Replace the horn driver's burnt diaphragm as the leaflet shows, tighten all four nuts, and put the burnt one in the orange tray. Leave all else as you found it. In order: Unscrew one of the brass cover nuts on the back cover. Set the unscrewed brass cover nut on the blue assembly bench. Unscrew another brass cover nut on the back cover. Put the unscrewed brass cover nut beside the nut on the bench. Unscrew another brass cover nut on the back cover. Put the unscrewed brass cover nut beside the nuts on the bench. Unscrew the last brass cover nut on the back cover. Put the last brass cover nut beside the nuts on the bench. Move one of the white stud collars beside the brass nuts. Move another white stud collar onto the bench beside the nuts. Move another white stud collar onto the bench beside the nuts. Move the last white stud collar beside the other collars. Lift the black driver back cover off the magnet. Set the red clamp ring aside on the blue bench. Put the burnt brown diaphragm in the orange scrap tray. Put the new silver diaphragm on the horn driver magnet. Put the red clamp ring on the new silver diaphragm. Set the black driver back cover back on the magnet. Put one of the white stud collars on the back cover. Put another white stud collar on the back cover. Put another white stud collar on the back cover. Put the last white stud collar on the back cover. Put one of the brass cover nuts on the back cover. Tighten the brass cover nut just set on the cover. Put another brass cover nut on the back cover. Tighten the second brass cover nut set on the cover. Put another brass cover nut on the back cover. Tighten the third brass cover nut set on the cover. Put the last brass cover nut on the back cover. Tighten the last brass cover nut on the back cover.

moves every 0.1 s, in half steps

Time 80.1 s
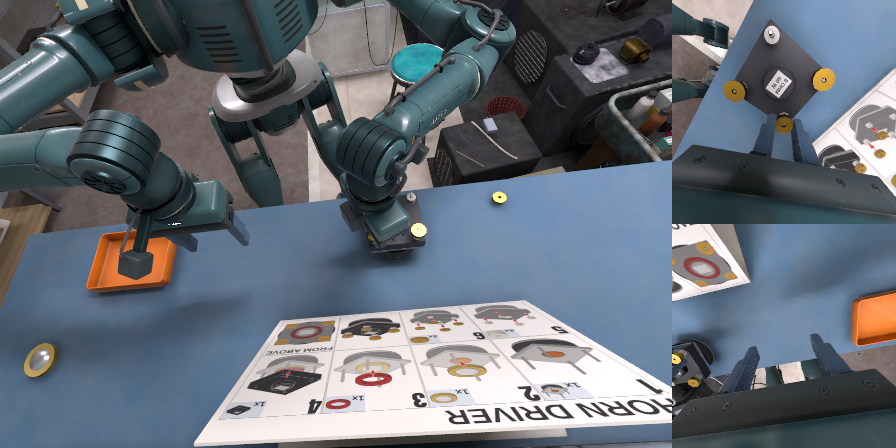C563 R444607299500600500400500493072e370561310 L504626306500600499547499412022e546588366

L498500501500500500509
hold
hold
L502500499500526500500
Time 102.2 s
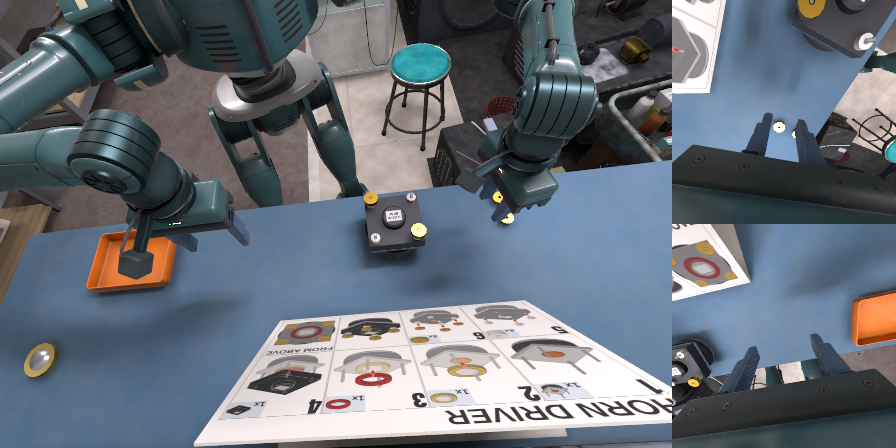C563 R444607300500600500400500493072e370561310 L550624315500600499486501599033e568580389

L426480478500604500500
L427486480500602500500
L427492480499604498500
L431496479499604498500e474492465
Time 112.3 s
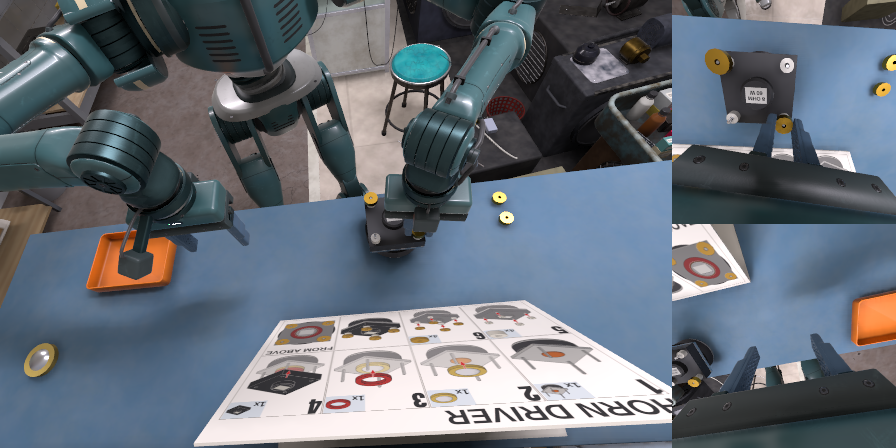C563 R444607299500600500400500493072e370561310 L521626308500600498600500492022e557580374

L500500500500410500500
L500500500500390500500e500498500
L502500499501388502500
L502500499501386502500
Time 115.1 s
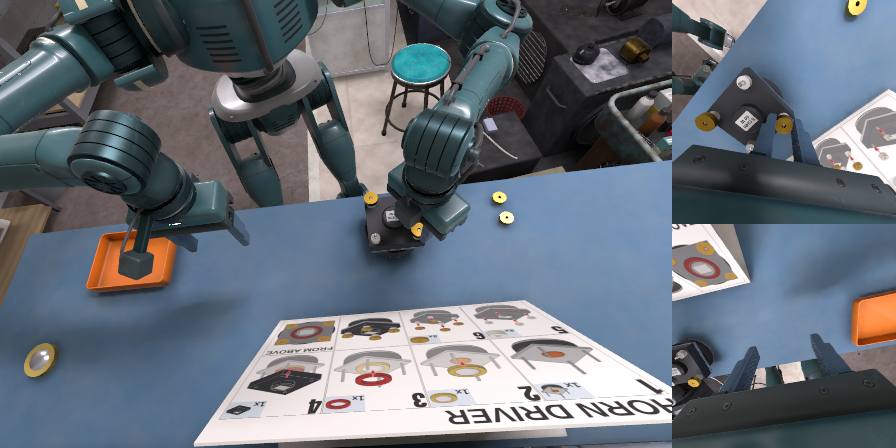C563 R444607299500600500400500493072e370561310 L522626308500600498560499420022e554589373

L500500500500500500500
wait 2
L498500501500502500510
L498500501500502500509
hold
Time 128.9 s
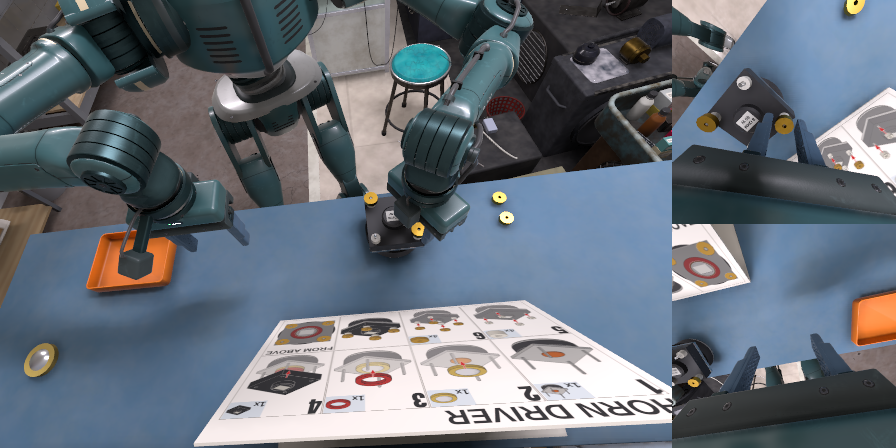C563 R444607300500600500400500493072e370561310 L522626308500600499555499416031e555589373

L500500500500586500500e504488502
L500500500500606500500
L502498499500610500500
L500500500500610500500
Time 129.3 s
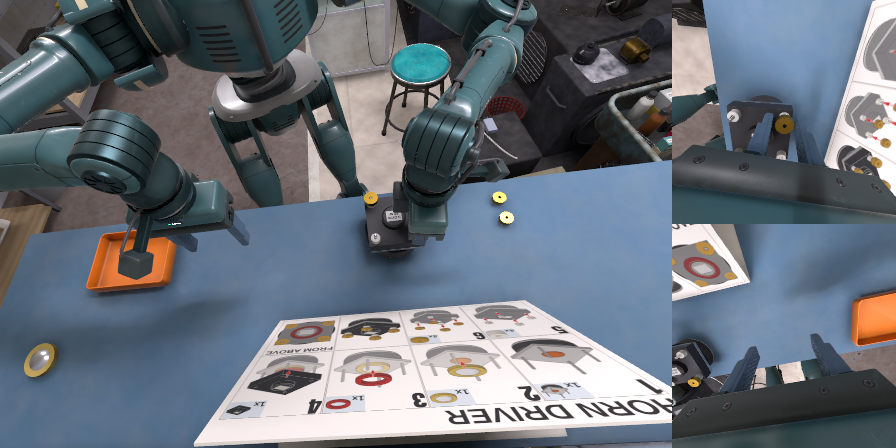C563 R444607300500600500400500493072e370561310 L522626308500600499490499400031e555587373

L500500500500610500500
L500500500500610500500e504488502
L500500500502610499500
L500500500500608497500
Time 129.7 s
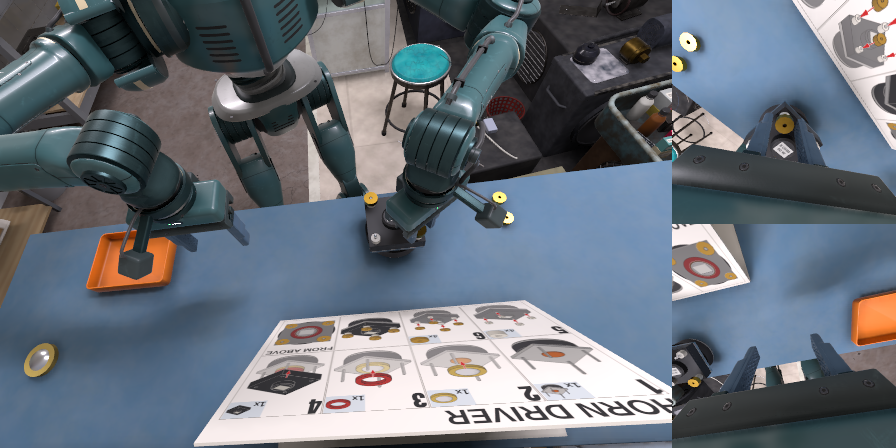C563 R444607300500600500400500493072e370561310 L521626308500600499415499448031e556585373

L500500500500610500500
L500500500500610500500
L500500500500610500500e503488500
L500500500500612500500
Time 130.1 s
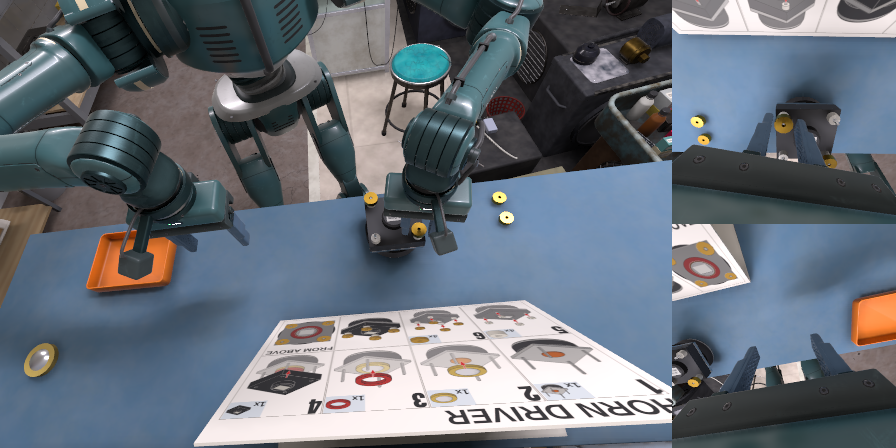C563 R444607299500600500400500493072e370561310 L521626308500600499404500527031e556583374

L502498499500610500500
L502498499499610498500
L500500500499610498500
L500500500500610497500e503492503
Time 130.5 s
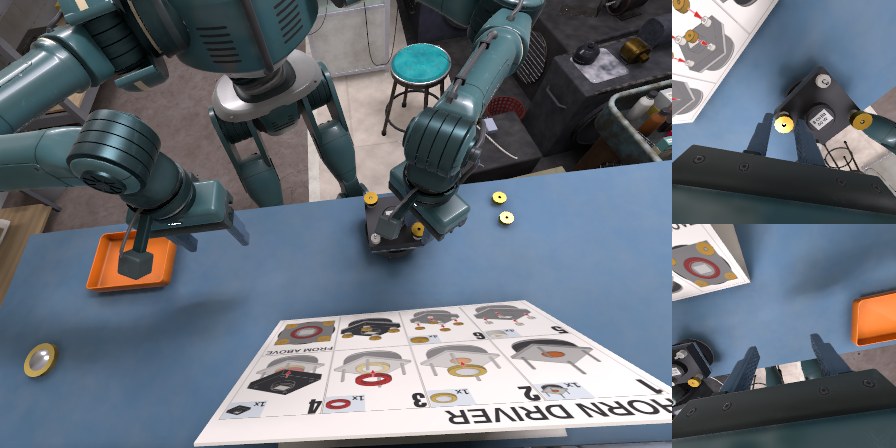C563 R444607299500600500400500493072e370561310 L522626308500600498454501589031e556582374

L500500500502610499500
L500500500500610500500
L498502501500604500500
L500500500500582500500e503492503
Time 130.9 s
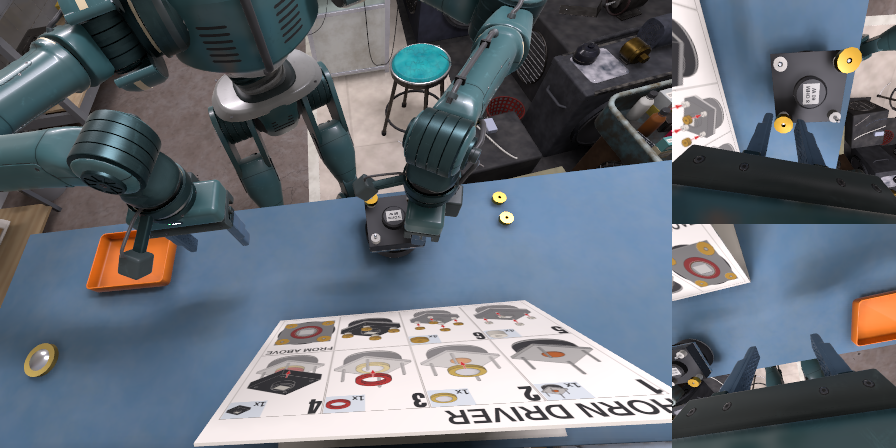C563 R444607300500600500400500493072e370561310 L522626308500600499530501595031e557581374

L500500500500558500484
L500500500500530500500
hold
hold
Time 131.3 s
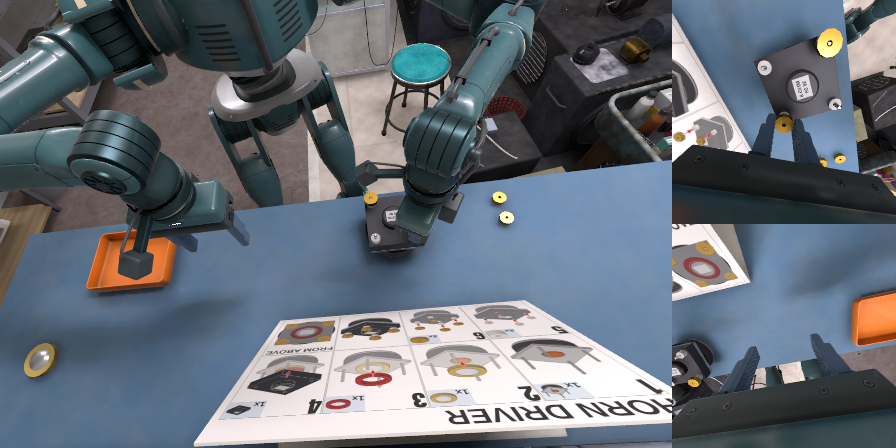C563 R444607299500600500400500493072e370561310 L522626307499600498548502588024e557580374

L501500502500492500500
L501500502500452500500
L501500502500408500500
L500500500500390500500e499504498
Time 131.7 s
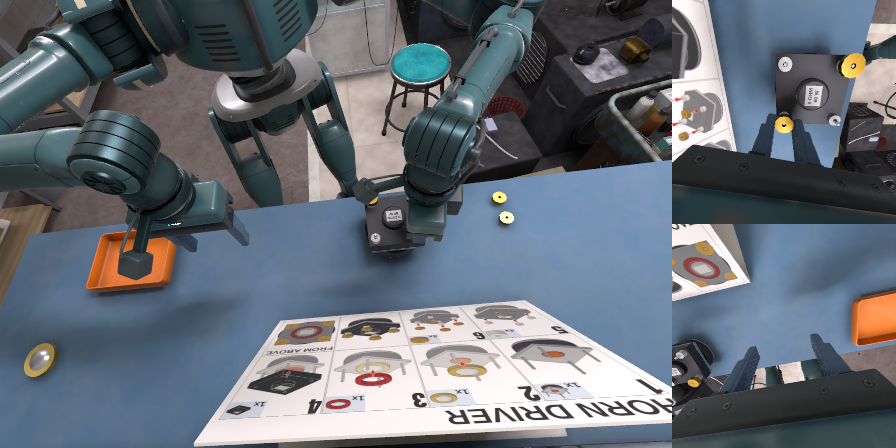C563 R444607299500600500400500493072e370561310 L522626307500600498505502600024e557581374

L500500500500386500500
L500500500501384502500
L500500500501386502500e499500498
L500500500500384500500
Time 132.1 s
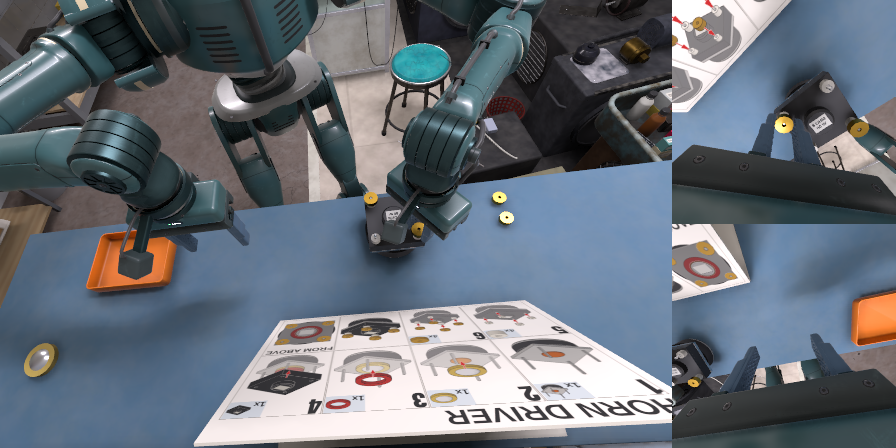C563 R444607300500600500400500493072e370561310 L521626308500600499428501569024e556582374

L500500500500386500500
L500500500498386501500
L500500500498384501500
L500500500500384503500e500502500
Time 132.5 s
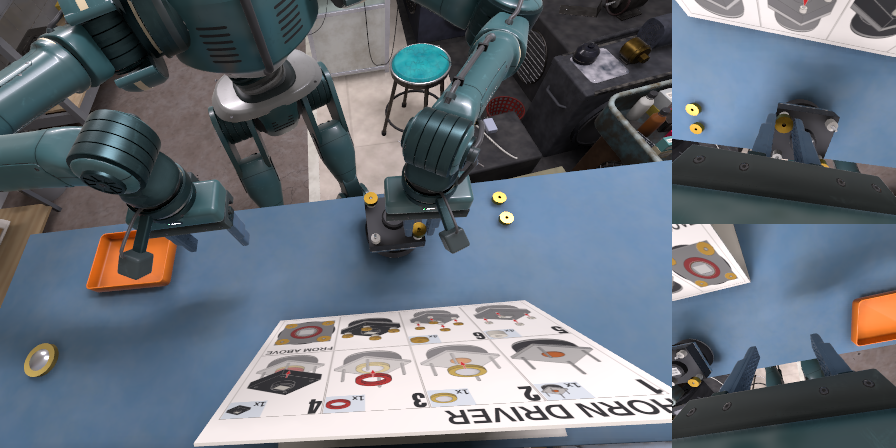C563 R444607299500600500400500493072e370561310 L521626308500600499400500491024e556584373

L500500500501386502500
L500500500500386500500
L500500500498386501500
L500500500498386501500
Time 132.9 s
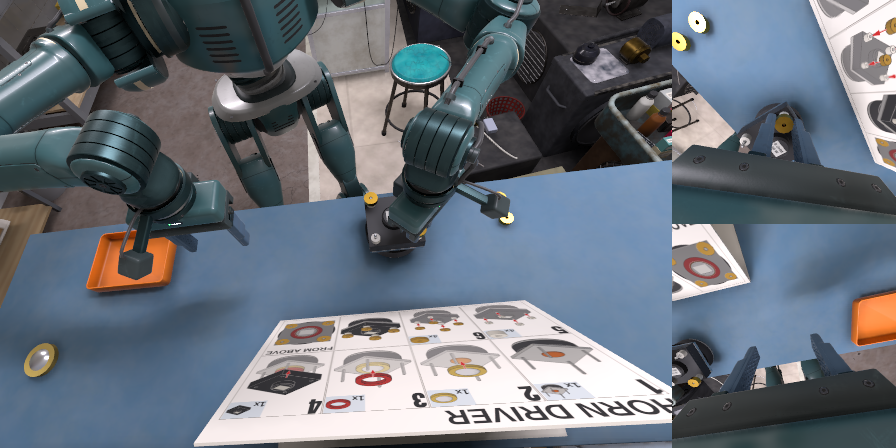C563 R444607299500600500400500493072e370561310 L521626308500600499433499426024e556585373

L500500500498384501500
L500500500498386501500e499504498
L500500500501386502500
L500498500501386502500
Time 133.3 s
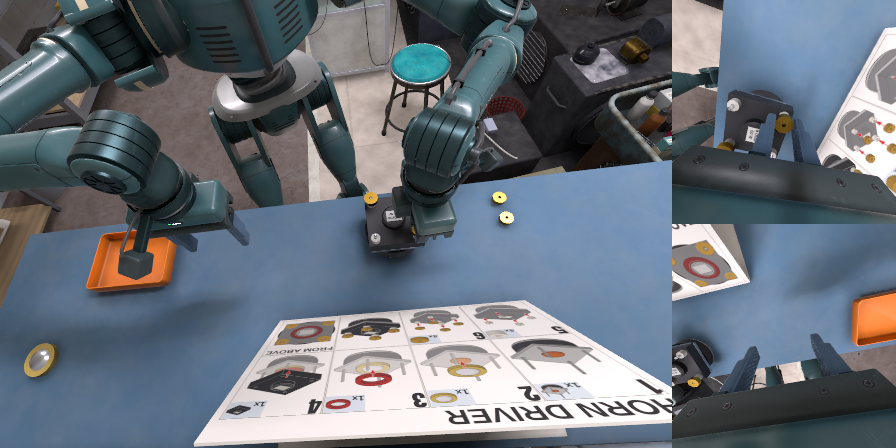C563 R444607300500600500400500493072e370561310 L521625307500600499523499403024e555587373

L500496500500394500500
L500496500499434498500
L501498502500476500500
hold
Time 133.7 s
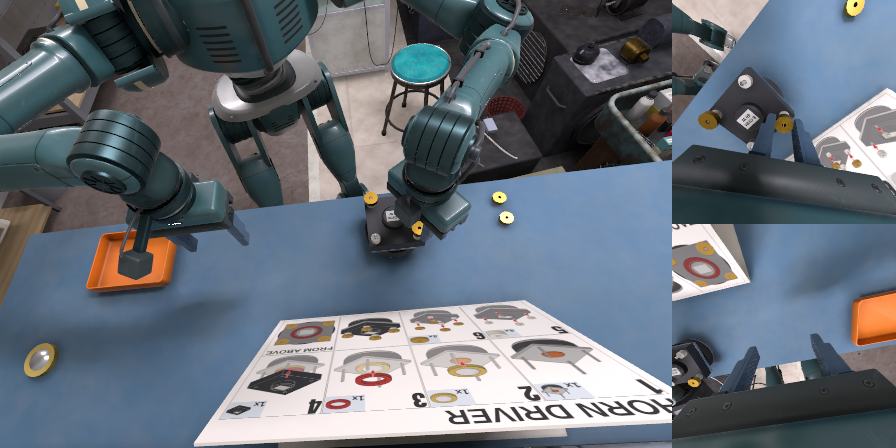C563 R444607299500600500400500493072e370561310 L522625308500600499559499420024e554588373

L500500500500500500500
hold
L500498500
L500490500
L503482500500504500500
L514482501500524500500
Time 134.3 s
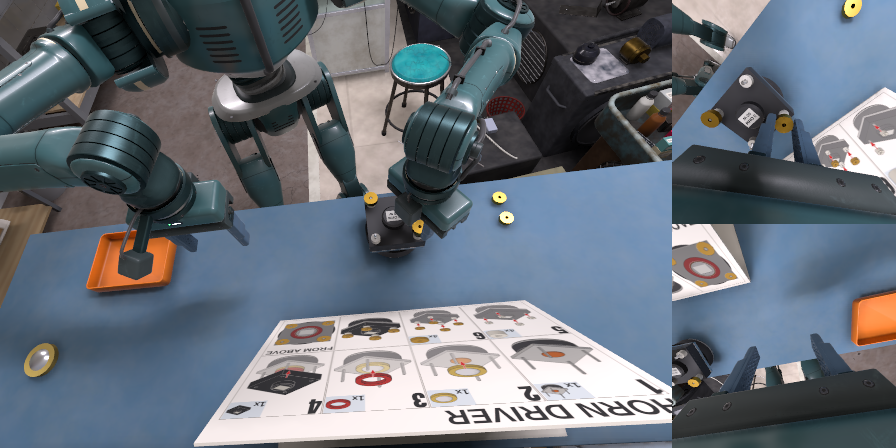C563 R444607299500600500400500493072e370561310 L522623308500600499559499419024e555587373

L530486502500548500500e513484510
L548492499500574500500e519482518
L561496499500592500500e522482521
L572498501500600500500
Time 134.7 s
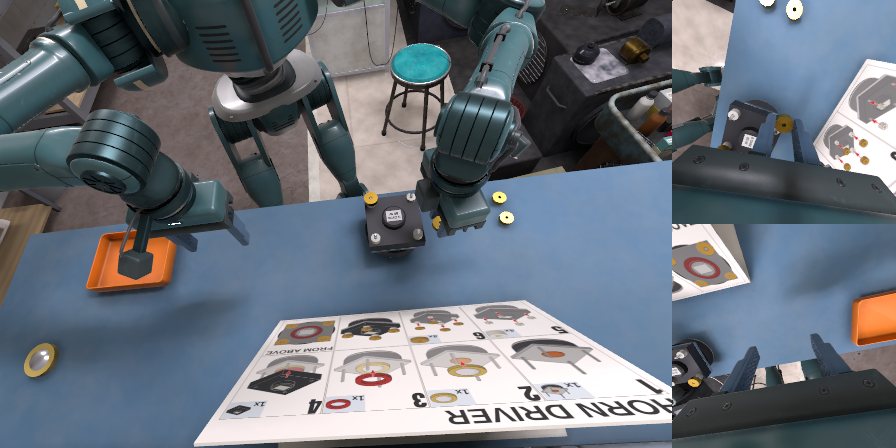C563 R444607300500600500400500493072e370561310 L531621308500600499511499401024e558584376

L581502501500602500500
L575514501500604500500
L564524500499604498500
L552540501500604497500
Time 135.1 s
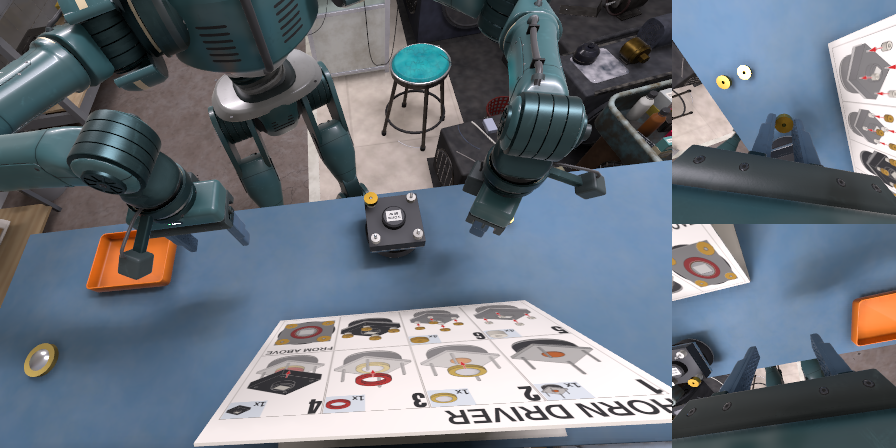C563 R444607300500600500400500493072e370561310 L547624307499600499439498421024e562583380

L541552500500604497500e507510512
L528558500499604498500e506514511
L518556501500600500500e502514506
L508550501500584500500
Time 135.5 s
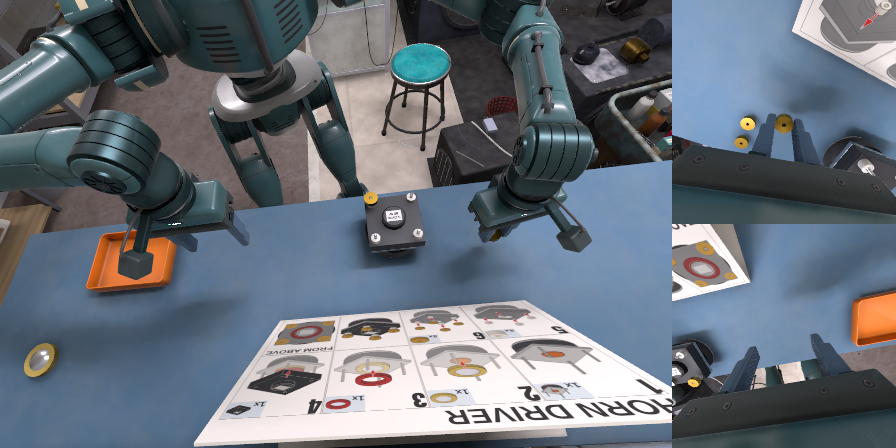C563 R444607299500600500400500493072e370561310 L553634307500600499403499476024e563586382

L503542500500564500500
L500536500499534498500
L500530500
L500518500500502500500
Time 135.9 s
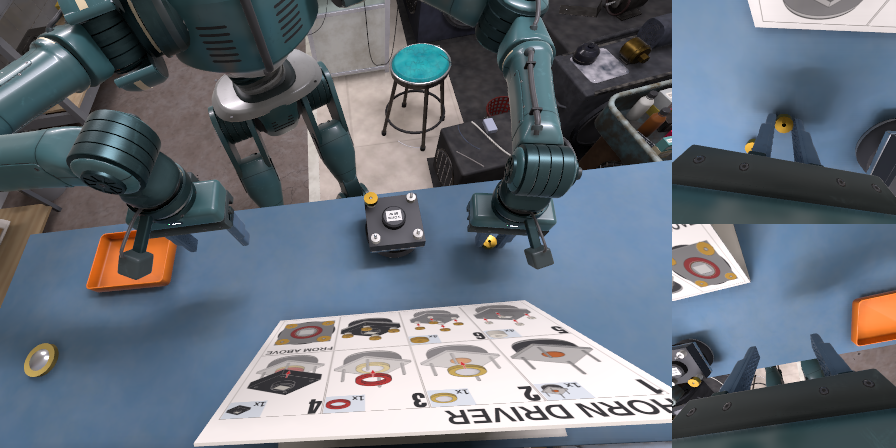C563 R444607299500600500400500493072e370561310 L554643307500600499401500514024e563589383

L500508500
hold
hold
L500502500500500500510
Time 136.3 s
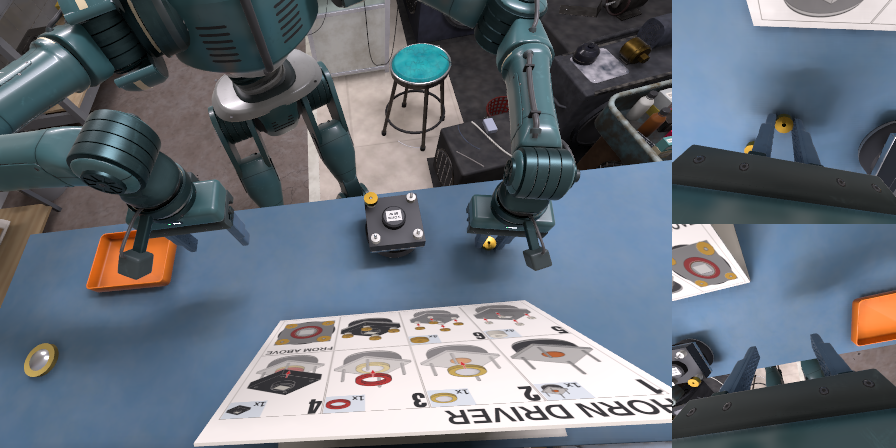C563 R444607300500600500400500493072e370561310 L554644307500600499401500515024e563590383

L500502500500500500509
L500502500
hold
L500494500
L500484500
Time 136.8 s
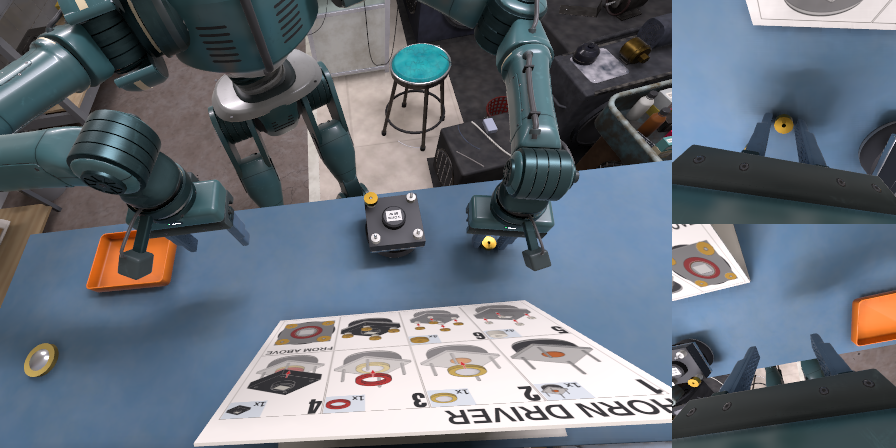C563 R444607300500600500400500493072e370561310 L554645307500600499401500515033e563590383

L498472501500514500500
L497464500500538500500
L491452502500568500500
L479442506500594500500
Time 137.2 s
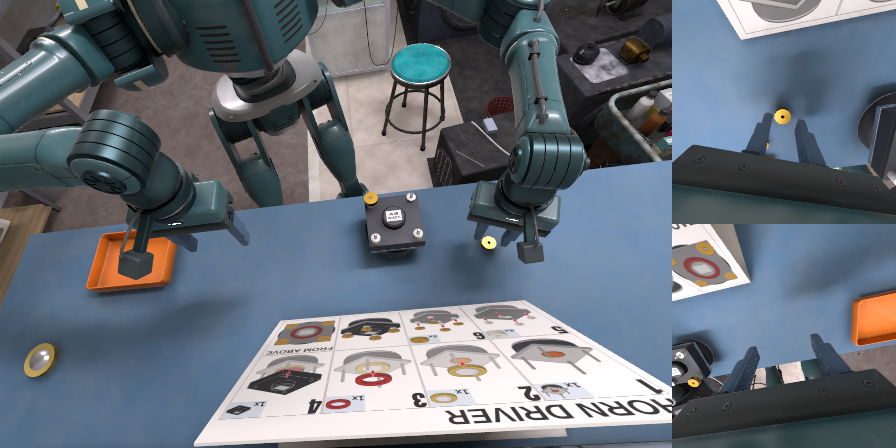C563 R444607299500600500400500493072e370561310 L553637308500600498409500541033e563587383

L465440511500610500500e507464502
L449446516502614499500
L435456522502614499500
L422466525500614500500
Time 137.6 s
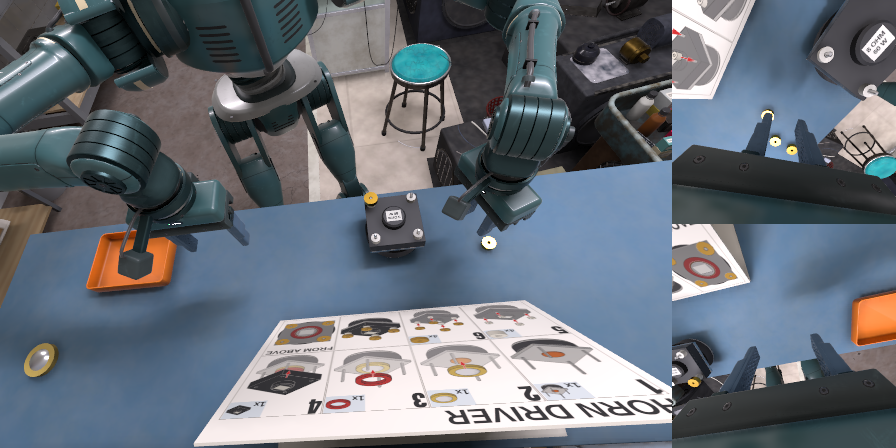C563 R444607299500600500400500493072e370561310 L543625311500600499470501595033e564581383

L418474525500614500500
L416484527500614500500
L415492525500614500500e490490485
L416496527502612499500
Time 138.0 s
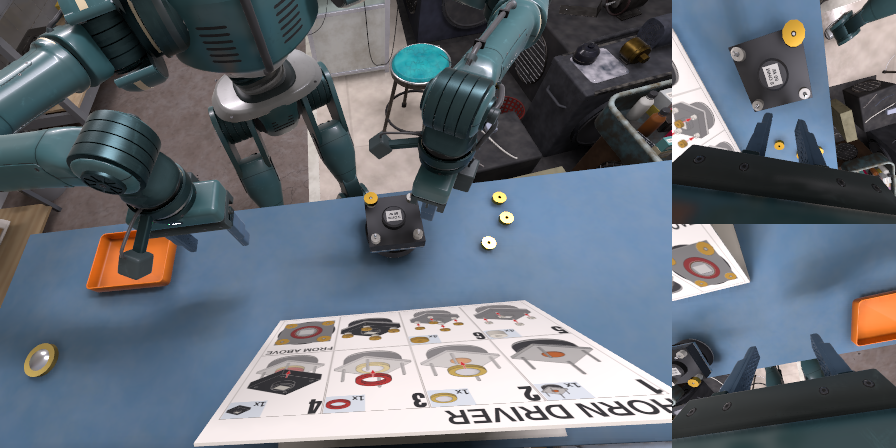C563 R444607300500600500400500493072e370562310 L525621317500600498552501585033e563579381

L419498524502614499500
L426500524500614500500
L440502521500612500500
L450502515500614500500
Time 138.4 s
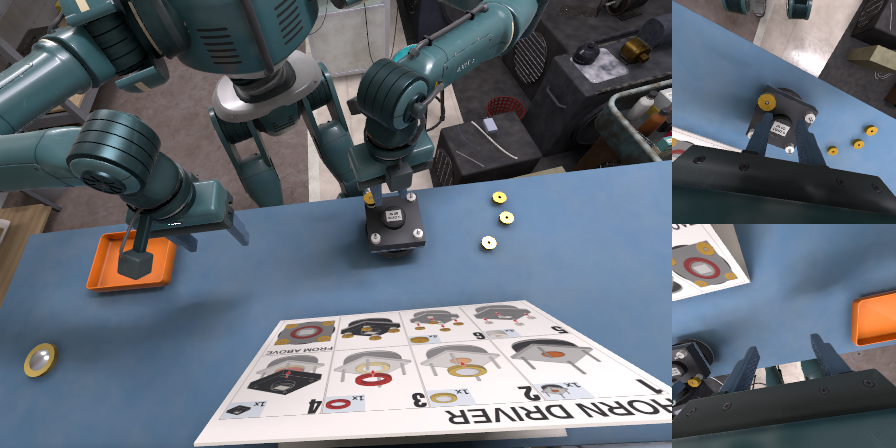C563 R444607299500600500400500493072e370562310 L509621323500600498599500516033e560579377

L464502509501602502500e491494489
L475502507501582502500e495492494
L484502505500556500500e492500493
L493502503500528500500
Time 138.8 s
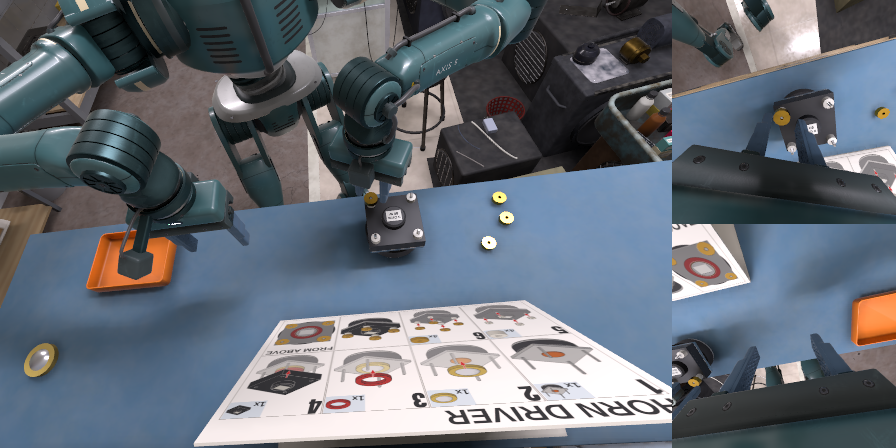C563 R444607300500600500400500493072e370561310 L503622324500600499590500456033e558579375

L498502501500510500500
hold
L500500500
hold
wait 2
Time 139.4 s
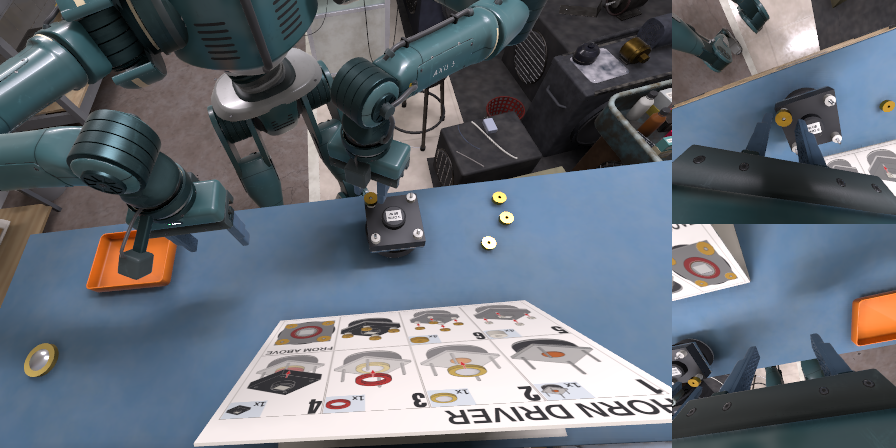C563 R444607300500600500400500493072e370560310 L503622325500600499588500452033e558579375

L498514501
L498526501
L500524500
L500514500
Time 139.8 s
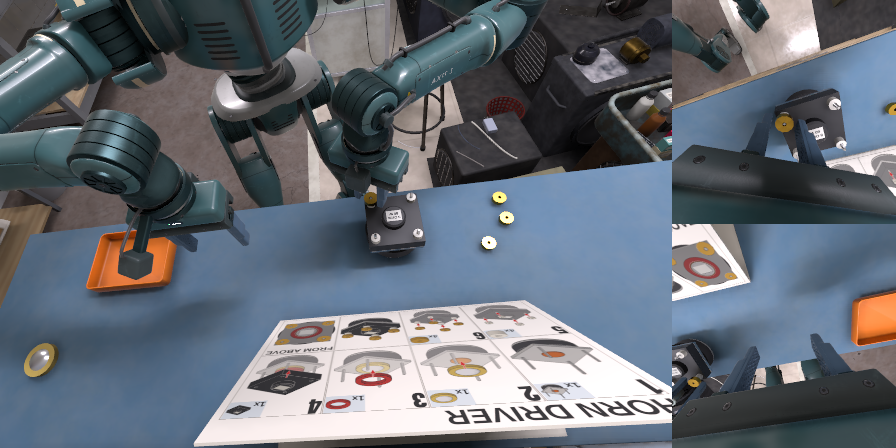C563 R444607299500600500400500493072e370560310 L502626325500600499588500452033e558581375

hold
hold
hold
L500500500500500500482
hold
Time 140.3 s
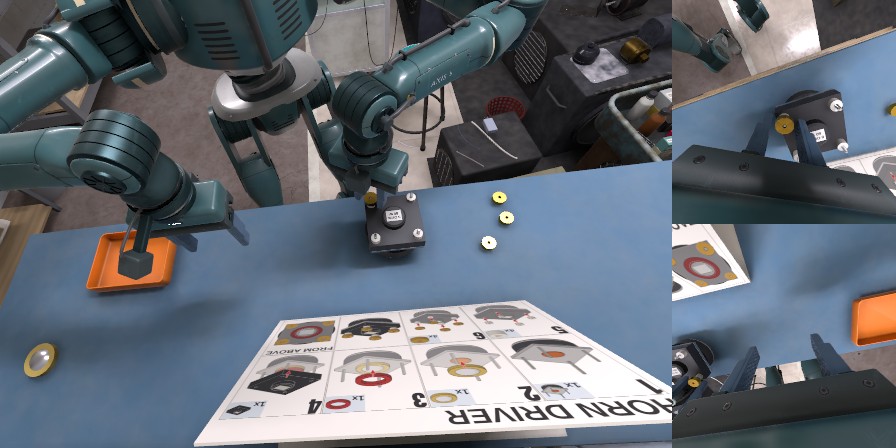C563 R444607299500600500400500493072e370560310 L502627325500600499588500452030e558582375

hold
hold
hold
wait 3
L499500498500454500500
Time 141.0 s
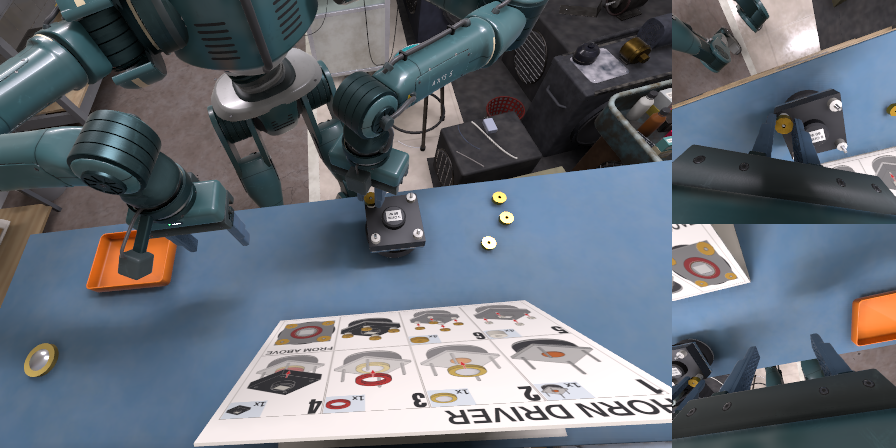C563 R444607299500600500400500493072e370560310 L503627325500600499588500452023e558582375

L497500500500406500500
L498500501500388500500
L498500501500388500500
L498500501500386500500e500502500
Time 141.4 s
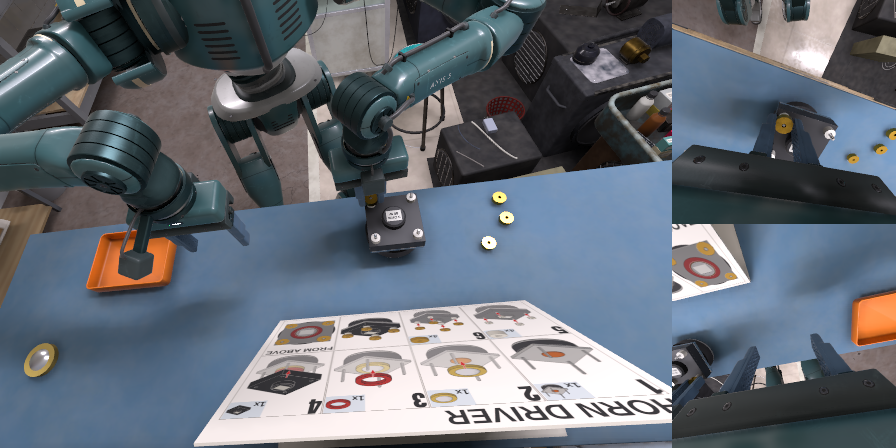C563 R444607299500600500400500493072e370560310 L502627324500600499599500515022e557583375

L498500501498386501500
L498500501500388503500
L498500501500386503500
L498500501501388502500
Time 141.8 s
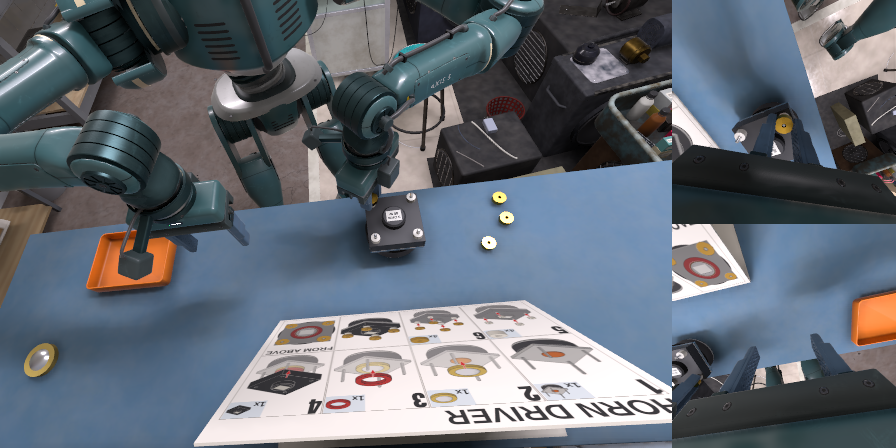C563 R444607299500600500400500493072e370560310 L502627324500600499545501589022e557585375

L498500501500388500500
L498500501498388501500e501502502
L498500501498388501500
L498500501498386501500
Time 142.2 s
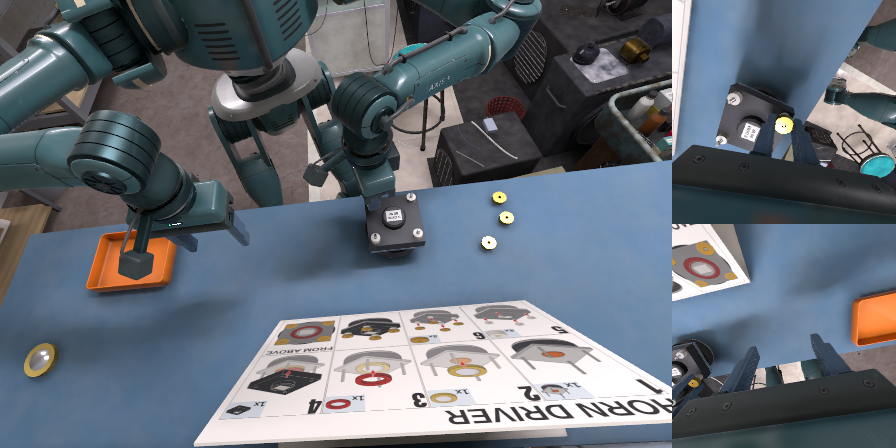C563 R444607299500600500400500493072e370561310 L502627324500600499463501593022e557586375

L498498501498386501500e504488502
L498500501498388501500
L498500501501388502500e500498500
L498500501501386502500
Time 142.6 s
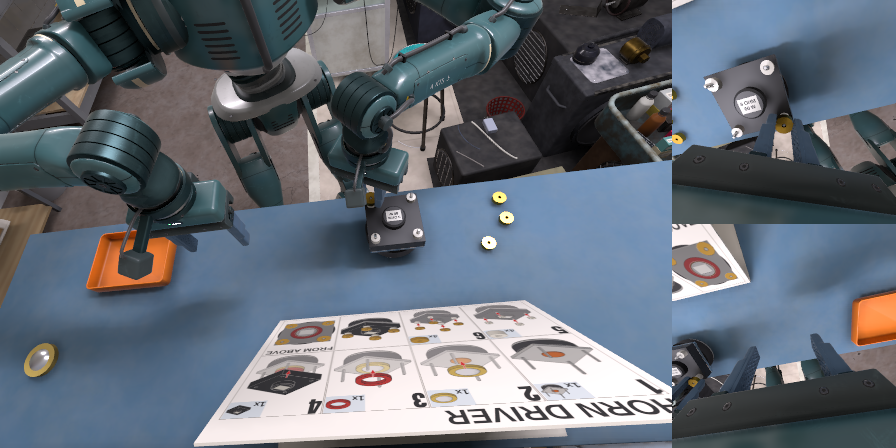C563 R444607299500600500400500493072e370560310 L502626324500600499406501534022e557585375

L498500501498386501500
L498500501498386501500e501504502
L498500501500388503500
L498500501500386503500e504490502
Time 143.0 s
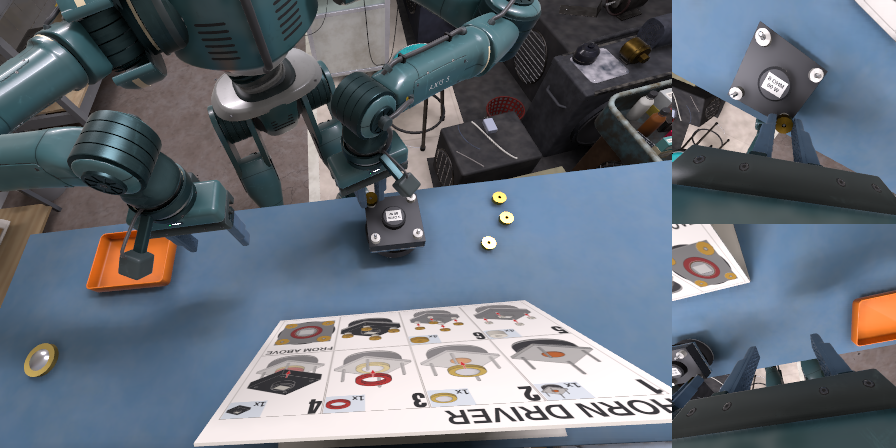C563 R444607299500600500400500493072e370561310 L502626324500600499412500452022e556586375

L498500501500386503500e503484500
L498500501498388501500
L498500501498386501500
L498500501500386503500
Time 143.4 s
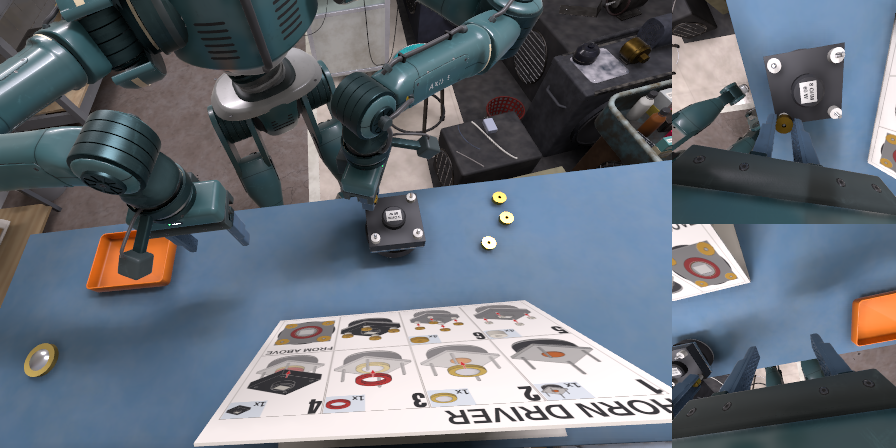C563 R444607299500600500400500493072e370560310 L502626324501600499478499402022e557585375

L498498501500396503500e501502502
L498498501500434500500
L498500501500476500500
hold
